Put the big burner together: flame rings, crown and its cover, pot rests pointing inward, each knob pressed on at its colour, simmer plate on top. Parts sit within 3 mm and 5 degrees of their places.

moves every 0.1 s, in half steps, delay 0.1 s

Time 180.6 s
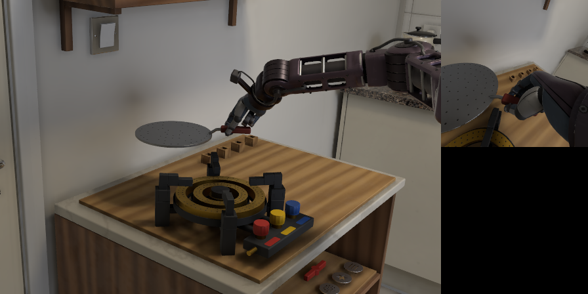C521 R512610572451587500505502600012t514525604i519550606m504549605r492536547l482535543e595558522

hold
hold
Rt505543472i496474486
hold
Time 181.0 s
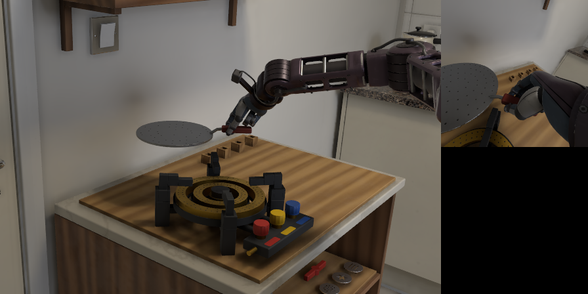C521 R513610572451587500504502600012t514525604i519550606m504549605r492536547l482535543e596558523

hold
R508488481500506503500
R516480461500512503500
R524478438500520503500
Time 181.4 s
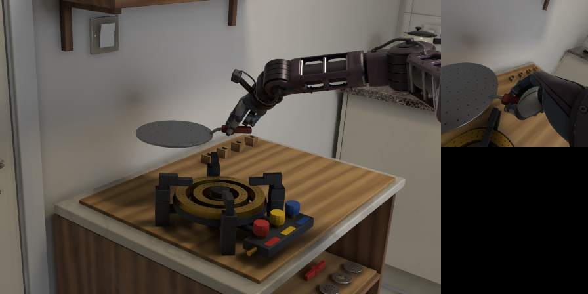C521 R513610572451587501505502600012t513525604i520550606m504549605r492536547l482535543e596558522

R531482423500526503500
R537488406500530503500
R538492402499532504500
R532498418499526504500
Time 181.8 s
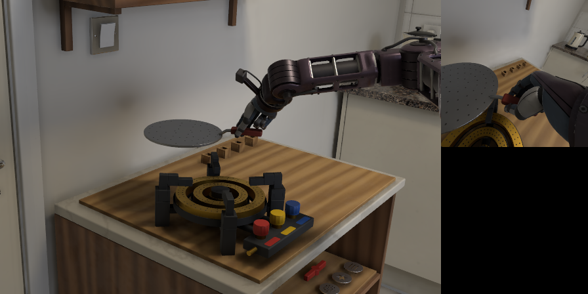C521 R519606557452587509522502598012t513525604i520550606m504549605r492536547l482535543e602557522

R522500443500518503500
R517502457500514503500
R515502458500514503500t504543472e477440497
R517502457499512502500e465418492
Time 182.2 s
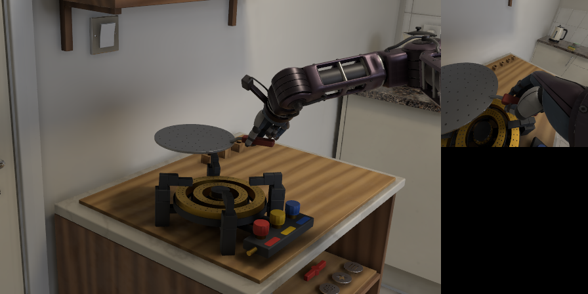C521 R524607545453587516536502593012t513525604i520550606m504549605r492536547l482535543e602555522

R516502454500514503500e456418488
R518504453500514503500e451432484
R517506450500516503500e450438483
R517506450500516503500e445444479
